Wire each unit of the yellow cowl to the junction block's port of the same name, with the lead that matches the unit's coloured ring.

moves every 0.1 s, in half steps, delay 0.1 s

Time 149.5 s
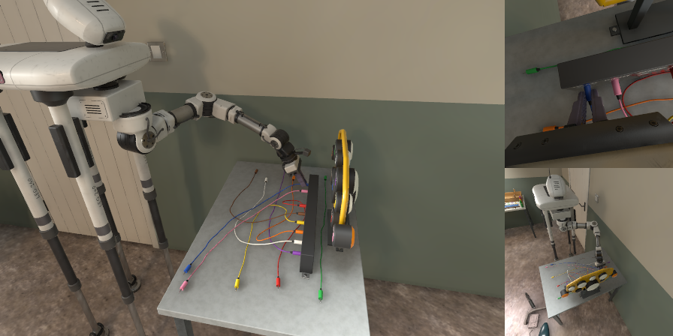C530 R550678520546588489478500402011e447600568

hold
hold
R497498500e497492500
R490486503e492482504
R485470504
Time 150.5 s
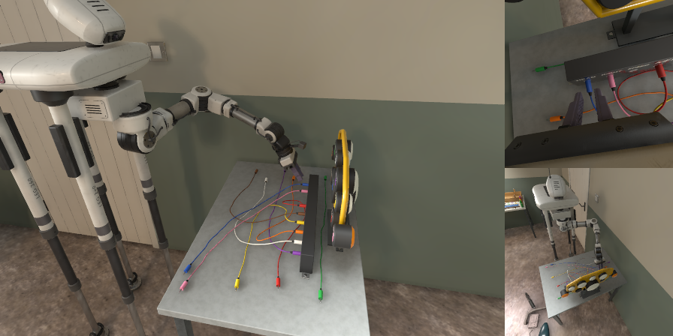C530 R546671521548587489478500402022e442595570

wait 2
R496500502 B502500500
R490500503 B504500500
R488500503 B507500500
R485500504 B509500500
R479500505 B511500500
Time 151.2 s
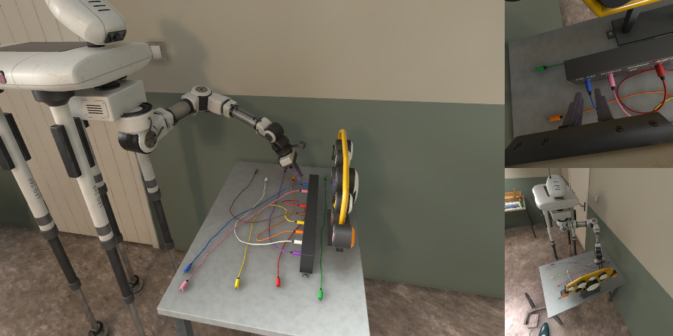C530 R546671521548587489478500402022e442595571

R476502505e481490509 B512500500
R474500505 B514500500
R471500506 B515500500
R471500506 B516500500
R470502507 B516500500
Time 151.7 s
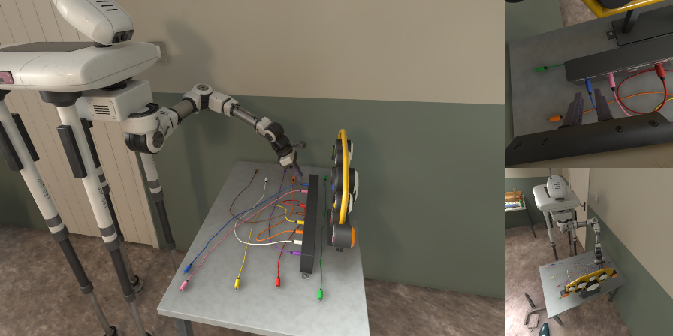C530 R546671521548587489478500402022e443593572

R468500506 B516500500
R468500506 B516500500
R471500506e476490509 B516500500
R472502507e477488508 B515500500
R474500505 B513500500
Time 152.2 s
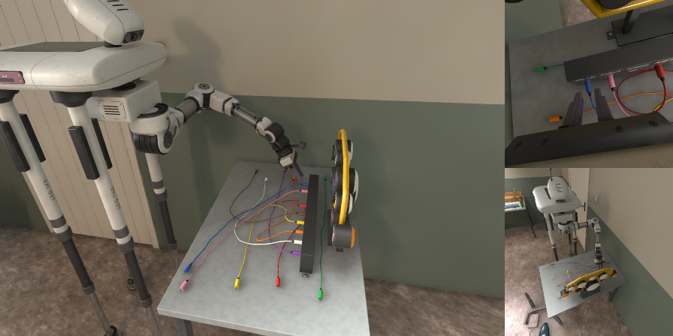C530 R546671521548587489478500402022e444592573

R475500504 B512500500
R479498505 B511500500
R485500504 B509500500
R488500503 B506500500
R492498501 B504500500
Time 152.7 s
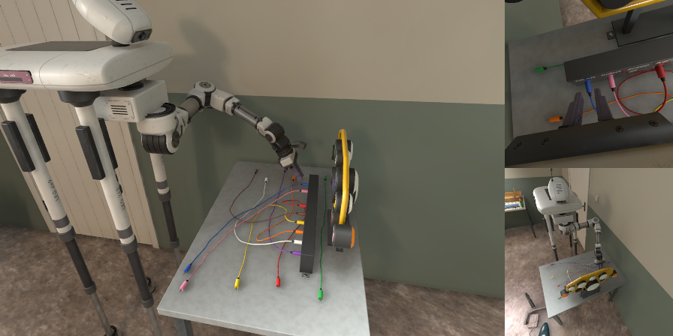C530 R546671521548587489478500402022e445591573

hold
R499500502
hold
hold
hold
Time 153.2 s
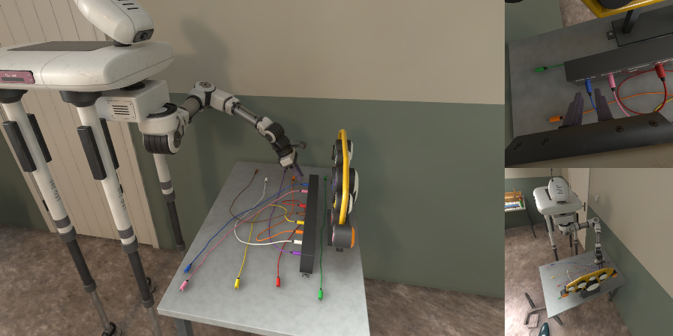C530 R546671521548587489478500402022e445591573

R503504512498488503500
R508506526494476508500
R512508534493468510500
R514508535493464512500
R513508537493464512500e520498493
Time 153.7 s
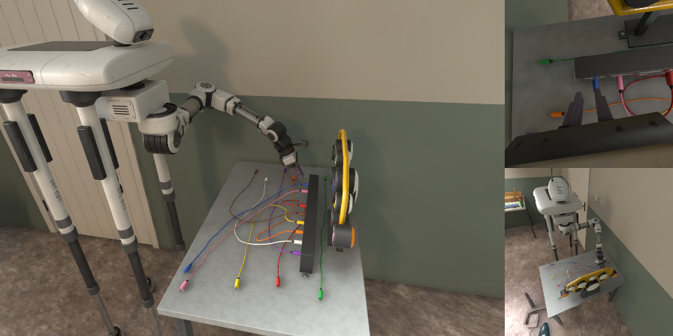C530 R548672527544589494496495400022e447592573

R511508538493464512500e519496494
R511510538492464511500e518500493
R513508537492464511500
R513510537493464512500
R513506537493464512500
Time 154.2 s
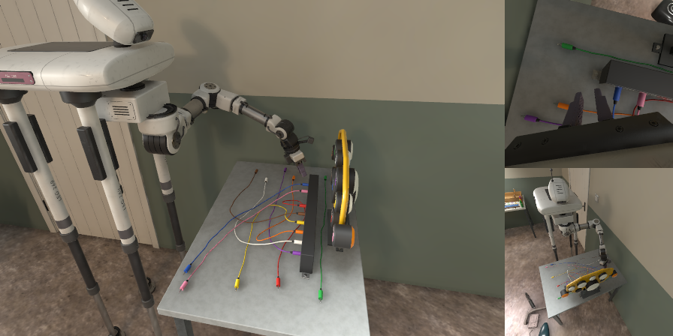C530 R551674535536593500526490404022e451592571

R512510534493464512500
R515508534494462511500
R520508530494464511500
R523506527492464511500e536504485
R526506522492464511500
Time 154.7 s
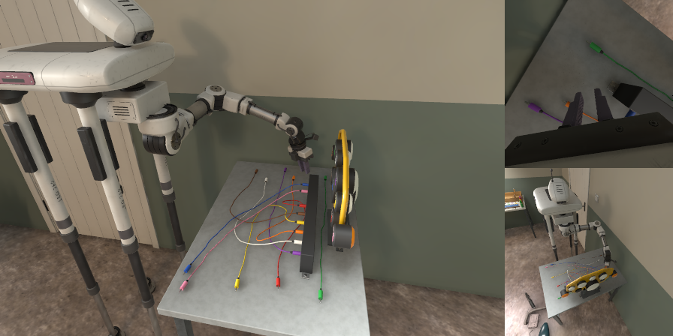C530 R556676545523597505560490420022e460595568

R529506519493464512500
R532510514493464512500
R539506511492464511500
R542504507493464510500
R546504502494464511500
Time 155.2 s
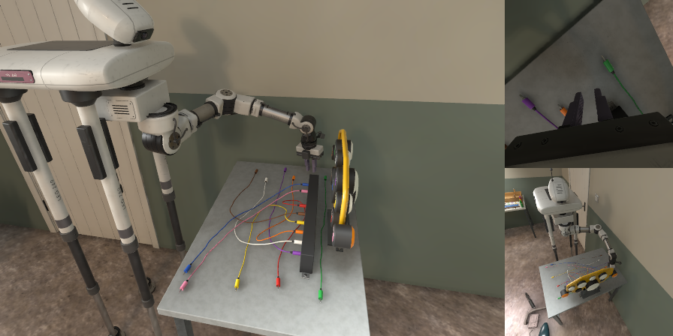C530 R564678549511599504583493445022e472599561

R551506498493464512500
R554506495493464512500e570518435
R550504492494468508500
R540500493495476506500
R524502495498486503500
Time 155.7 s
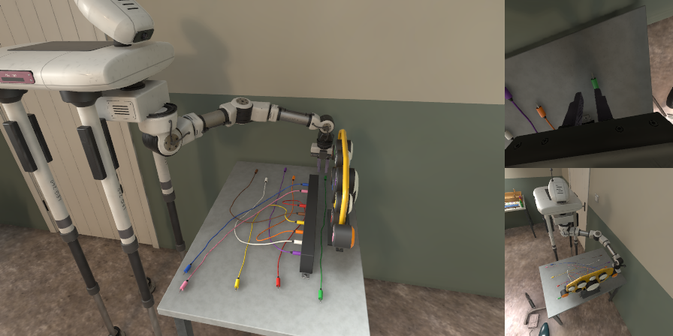C530 R576679547501600501596499471022e487603548

hold
R503500500
R502498501500500500500
hold
R500500500
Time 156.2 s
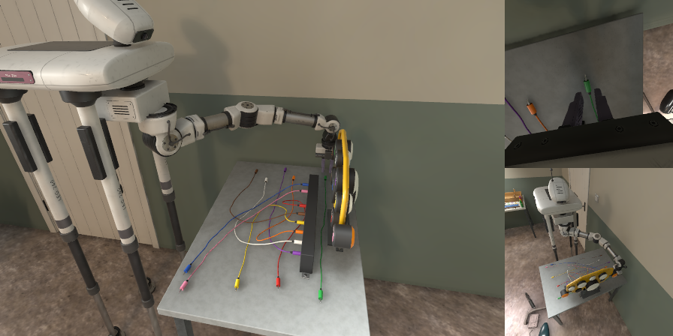C530 R579679547499600499597501478022e491605543

hold
hold
R498516499
R497534498
R497542498
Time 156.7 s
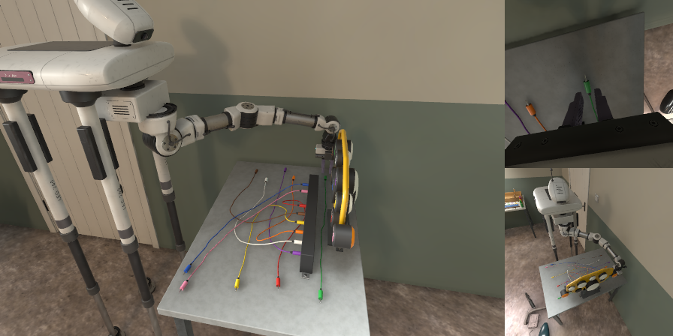C530 R579682546499600499597501478022e491607543

R497538500502500501495
R498532499
R498528499
R500516500
hold
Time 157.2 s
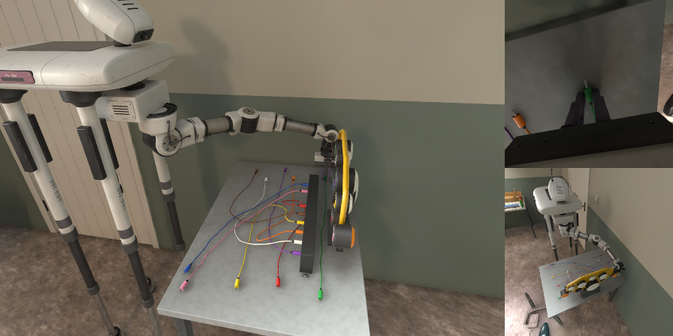C530 R579689546499600500597501478017e491611542

R500504500500500500483
hold
R500506500
hold
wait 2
R496496505499506494500
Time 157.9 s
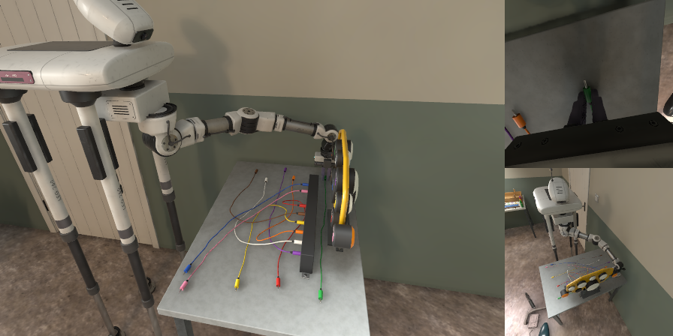C530 R579689546499600500597501478011e491611542

R492488507500514487500
R488484513500520480500e450474558
R484484515499524477500e442476562
R483488517499526474500
R480494513499528474500
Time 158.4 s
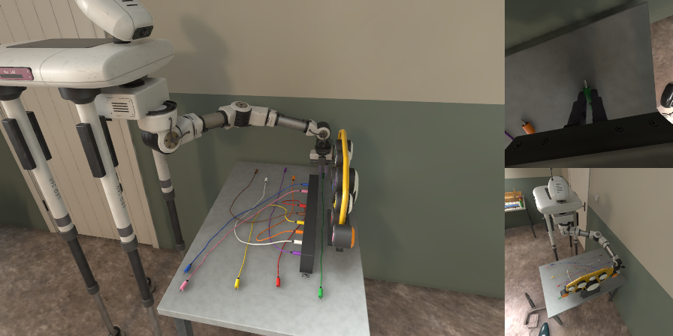C530 R577686549511599499593489465011e482607553

R482480507499530474500
R479476495499528477500
R485458464500524483500
R487442433503520490500
R490432416504514495500e497446500
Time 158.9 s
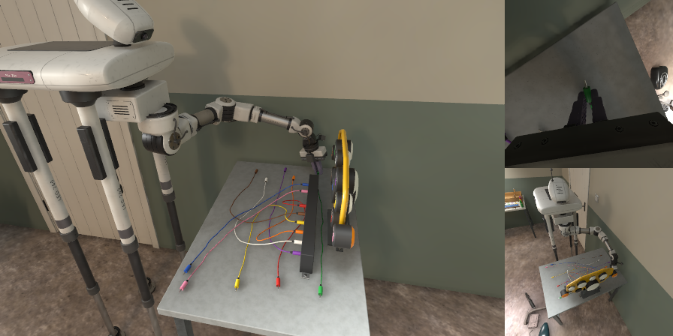C530 R571679545532595493576470442011e465603566

R491432411504512498500e508442493
R489436407504514501500e514448488
R483444405506518502500e515456486
R473456405509526504500e515460484
R467468406512532504500e516464482
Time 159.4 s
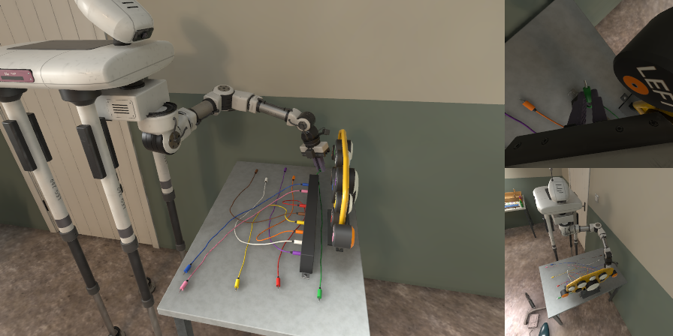C530 R568664525532595494568472432011e467592564

R465482417514534505500e517472483
R464490424514534505500e519476481
R462498430515534506500e519480481
R463500433515536506500e520482480
R464498434514536505500e522480477
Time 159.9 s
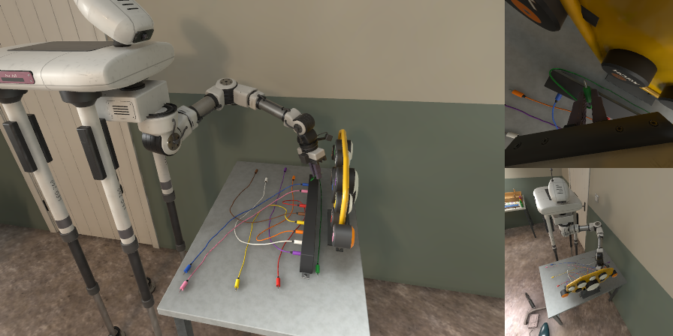C530 R558660503527596497545485412011e472584559

R462500434514534505500
R461502439515534506500
R461506451514534508500
R457524491509534512500
R451544529504534515500e481514523
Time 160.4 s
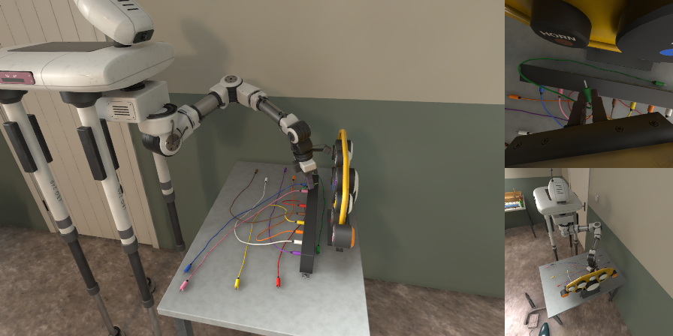C530 R548660488521598502516499401011e477580553

R447550548501532518500
R448548551502530521500
R458550543502530521500
R473552533501528518500
R500546517502518511500
